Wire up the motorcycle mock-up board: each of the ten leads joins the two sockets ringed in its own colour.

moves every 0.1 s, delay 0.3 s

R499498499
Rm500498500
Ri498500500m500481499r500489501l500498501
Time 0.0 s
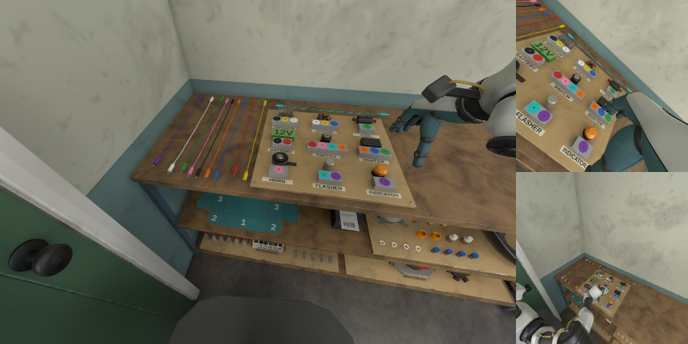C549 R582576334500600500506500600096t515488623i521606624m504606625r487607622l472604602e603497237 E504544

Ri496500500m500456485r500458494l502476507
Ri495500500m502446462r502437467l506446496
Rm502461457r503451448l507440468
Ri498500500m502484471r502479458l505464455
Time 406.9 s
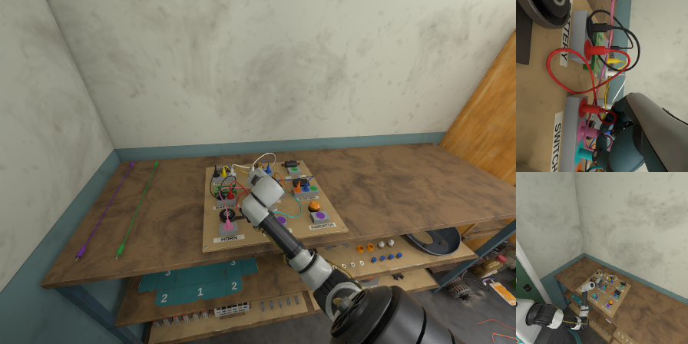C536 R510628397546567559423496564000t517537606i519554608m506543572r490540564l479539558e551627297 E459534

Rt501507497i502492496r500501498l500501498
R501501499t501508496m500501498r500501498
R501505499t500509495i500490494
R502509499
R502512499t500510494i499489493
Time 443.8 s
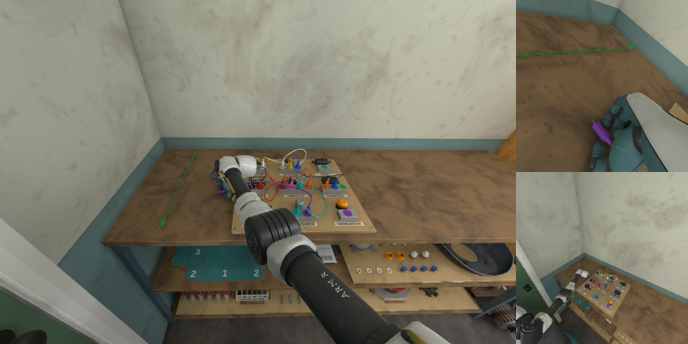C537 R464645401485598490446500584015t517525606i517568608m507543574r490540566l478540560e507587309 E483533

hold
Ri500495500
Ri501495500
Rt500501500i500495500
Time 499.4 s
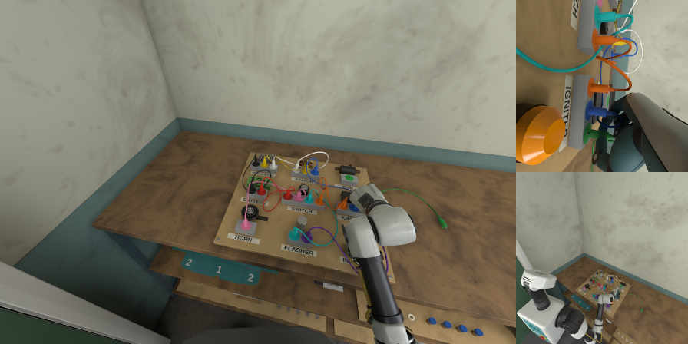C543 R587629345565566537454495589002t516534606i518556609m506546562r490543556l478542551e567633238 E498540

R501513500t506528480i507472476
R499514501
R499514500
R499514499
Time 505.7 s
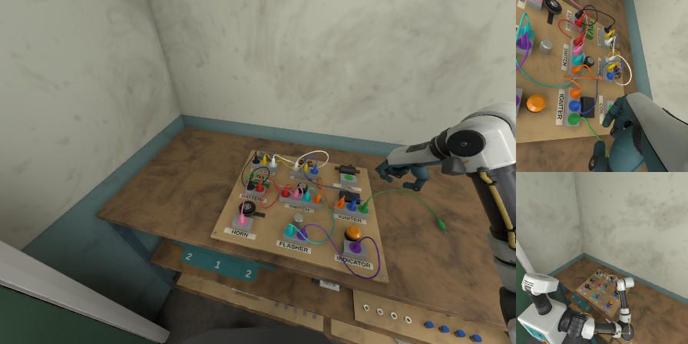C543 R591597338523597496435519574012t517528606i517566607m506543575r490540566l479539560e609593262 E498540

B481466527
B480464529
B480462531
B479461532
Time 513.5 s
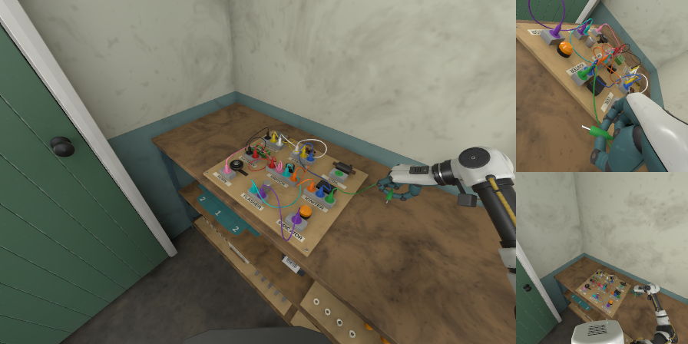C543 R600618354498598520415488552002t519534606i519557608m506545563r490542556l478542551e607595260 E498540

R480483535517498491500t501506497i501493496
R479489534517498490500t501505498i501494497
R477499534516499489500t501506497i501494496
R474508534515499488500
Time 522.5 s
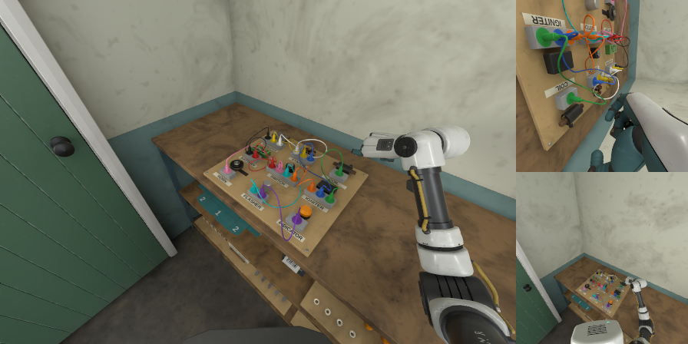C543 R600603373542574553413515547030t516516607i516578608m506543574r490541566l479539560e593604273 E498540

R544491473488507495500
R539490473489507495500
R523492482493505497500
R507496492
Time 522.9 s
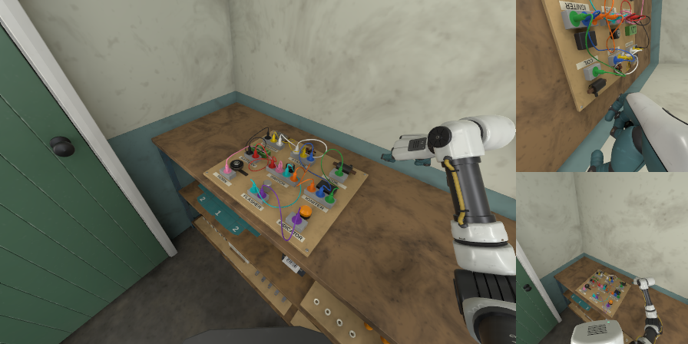C543 R619601364551577537419529551030t516516607i516578608m506543574r490541566l479539560e602595270 E498540

hold
hold
hold
hold
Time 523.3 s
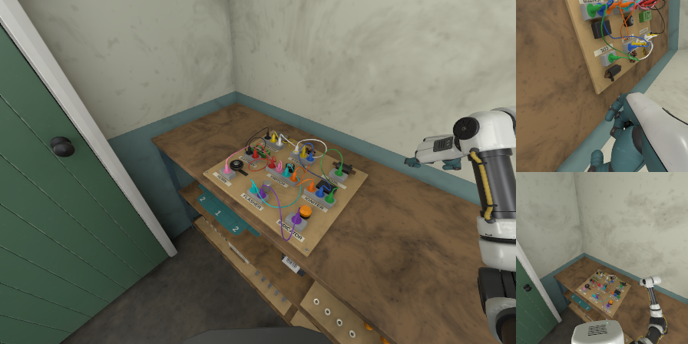C543 R627599357556578528423536553030t516516607i516578608m506543574r490541566l479539560e604593269 E498540

R499498499
hold
hold
hold
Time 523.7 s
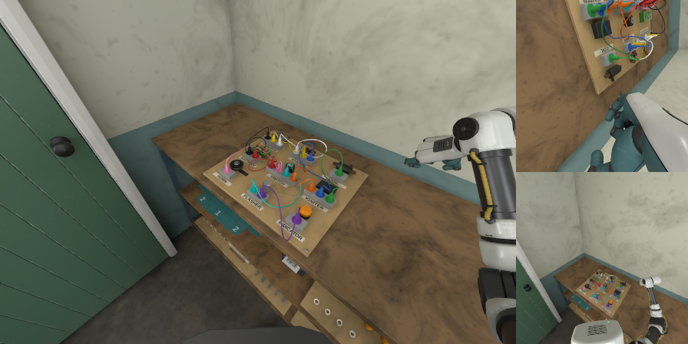C543 R627599357556578528423536553030t516516607i516578608m506543574r490541566l479539560e604593269 E498540

hold
hold
hold
hold
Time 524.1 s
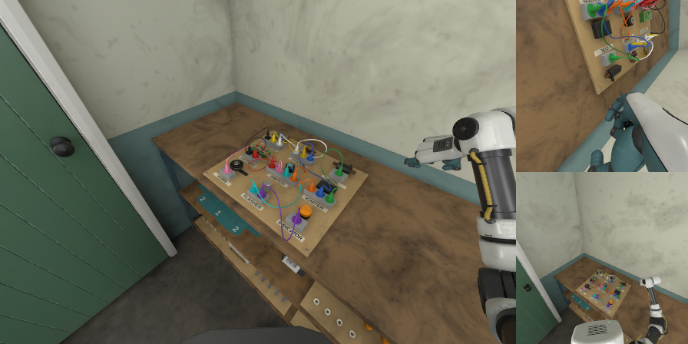C543 R627599357556578528423536553030t516516607i516578608m506543574r490541566l479539560e604593269 E498540

done
